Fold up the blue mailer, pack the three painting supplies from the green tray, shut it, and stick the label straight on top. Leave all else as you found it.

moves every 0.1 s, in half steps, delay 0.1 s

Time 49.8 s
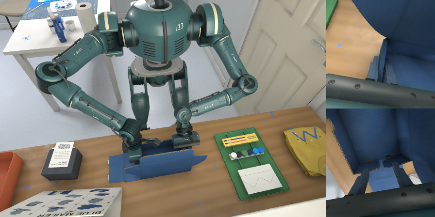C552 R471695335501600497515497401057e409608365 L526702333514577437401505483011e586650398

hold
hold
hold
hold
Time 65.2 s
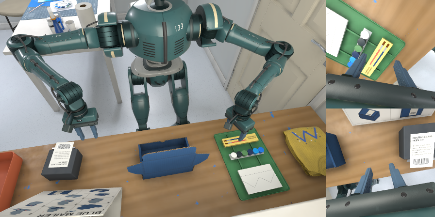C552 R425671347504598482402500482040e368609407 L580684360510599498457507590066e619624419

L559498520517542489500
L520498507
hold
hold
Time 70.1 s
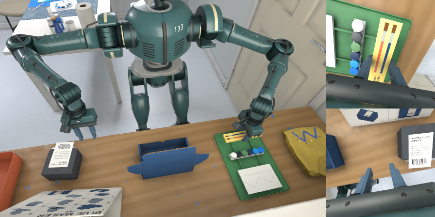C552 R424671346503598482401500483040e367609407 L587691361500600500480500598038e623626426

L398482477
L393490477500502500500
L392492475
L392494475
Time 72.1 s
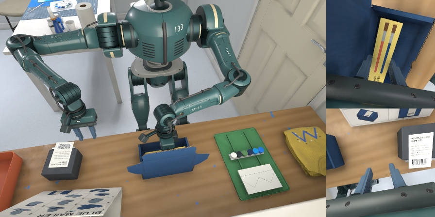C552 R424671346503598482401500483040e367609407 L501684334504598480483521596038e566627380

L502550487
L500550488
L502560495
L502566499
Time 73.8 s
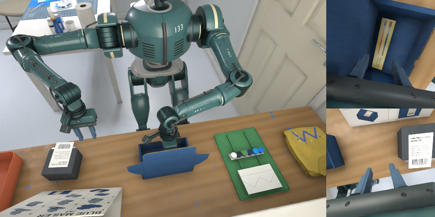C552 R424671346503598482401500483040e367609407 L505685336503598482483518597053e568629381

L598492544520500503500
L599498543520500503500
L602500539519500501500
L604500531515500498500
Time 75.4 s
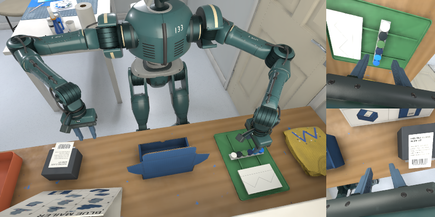C552 R424671346503598482401500483040e367609407 L594683345517599504480500598053e615622411

hold
hold
hold
hold
L496524500499500510500
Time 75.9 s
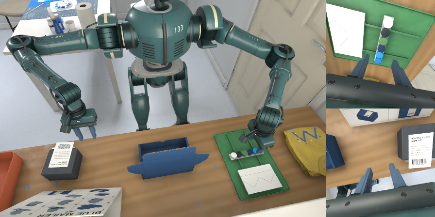C552 R424671346503598482401500483040e367609407 L595683345517598503480500598053e615622411

L490550499497500520500
L490562499496500523500
L490558499496500521500
L494550501496500514500
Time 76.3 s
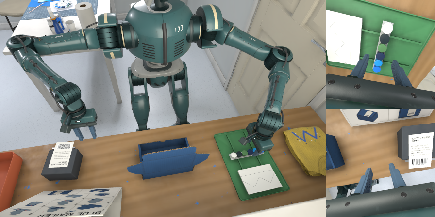C552 R424671346503598482401500483040e367609407 L593692344506600502480500598053e616626413

L498544501
L500540500
L498536501
L500522500
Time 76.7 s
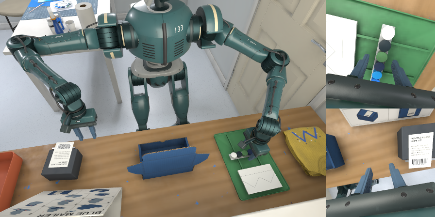C552 R424671346503598482401500483040e367609407 L592702344500600500480500598053e616631414

L500508500
hold
L498500501500500500460
hold
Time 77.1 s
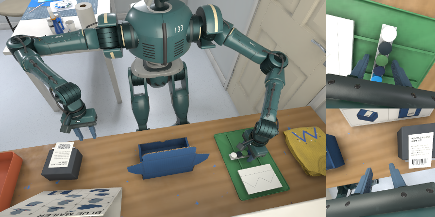C552 R424671346503598482401500483040e367609407 L592705344500600500480500598053e615632413

hold
hold
hold
hold
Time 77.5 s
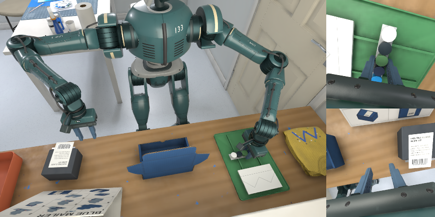C552 R424671346503598482401500483040e367609407 L592705344500600500480500598028e615632413

hold
hold
L500452500e507472501
L494408501
L467404507
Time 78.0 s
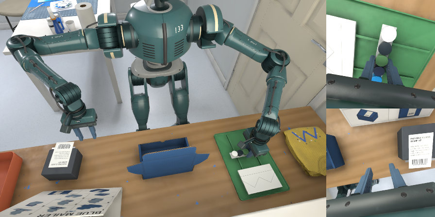C552 R424671346503598482401500483040e367609407 L592698344500600500480500598027e616630414

L435430515
L410454520
L399472524
L393484518501502502500
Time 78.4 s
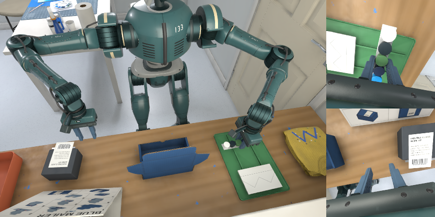C552 R424671346503598482401500483040e367609407 L577685348500600500480500598027e616624413

L389490511e463500454
L387496503500502500500
L388498496
L389500493
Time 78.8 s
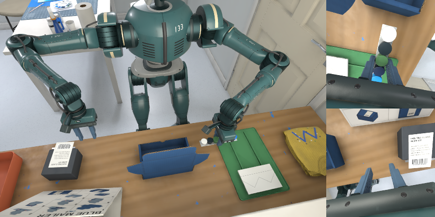C552 R424671346503598482401500483040e367608407 L553683349501600500482500598027e608625403

L389500490
L390502492e425504448
L389502493500502500500e421502452
L388502491e414502456
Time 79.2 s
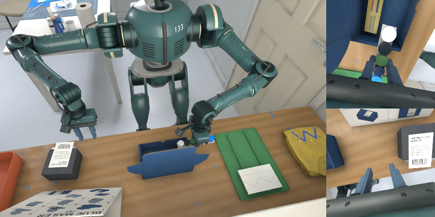C552 R424671346503598482401500483040e367609407 L529683348501600500482500598027e593627391

L388504491
L390504492498500501500
L398504493
L436502496
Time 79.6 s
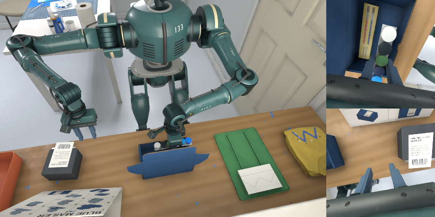C552 R424671346503598482401500483040e367609407 L505684346501600500482500598027e573628382

L478500498
hold
hold
hold
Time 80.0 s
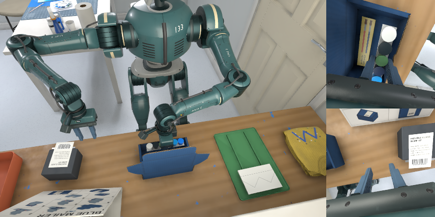C552 R424671346503598482401500483040e367609407 L500684345500600500482500598027e566628380

hold
L500524500
L498546501
L499556503
L499556503
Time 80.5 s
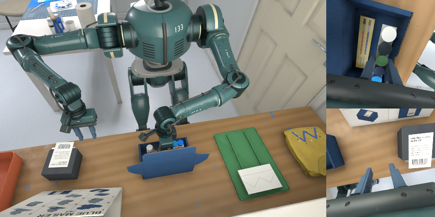C552 R424671346503598482401500483040e367609407 L500689345500600500482500598027e565631381

L498564501e492526507
L498566501e492524507
L500550500
L500526500500500500510
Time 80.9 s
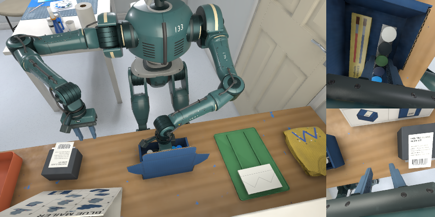C552 R424671346503598482401500483040e367609407 L499703345500600500482500598027e563637382

L501510502500500500506
hold
hold
hold
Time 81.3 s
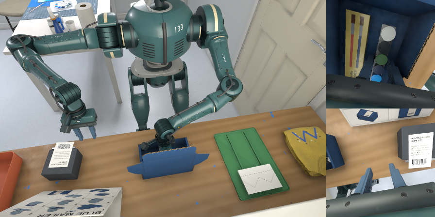C552 R424671346503598482401500483040e367609407 L499706345500600500482500598033e563639383

hold
L499462498
L501422497500500500540
L509404500500500500540
L522410502500500500540
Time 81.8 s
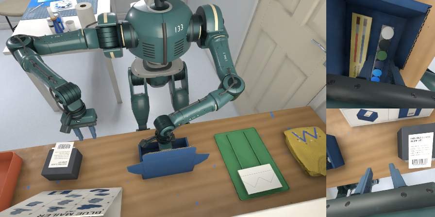C552 R424671346503598482401500483040e367609407 L499698345500600500482500598036e564635382

L552436503500500500540
L583466504503500501540e578478516
L601488508503500501540e591486527
L603496509500500500538
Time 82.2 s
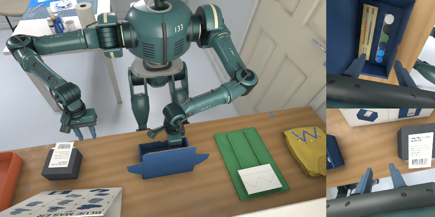C552 R424671346503598482401500483040e367609407 L507684346500600500483500598068e576628383

L603498509501500497500
L602500507
L604502506503500496500
L604502506502500495500
